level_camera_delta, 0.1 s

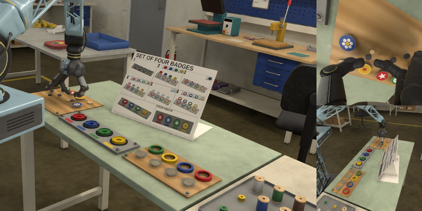R -355 585 1649, -4 100 1, -90 -4 44, 22, tips 0 -24 158, 30 122 159, 0 22 160, -30 125 157. Camera 615, 3 34 94, 100 -9 0

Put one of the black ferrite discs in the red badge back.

R501502501500500500501t500500500i500503497m500500500r500500500
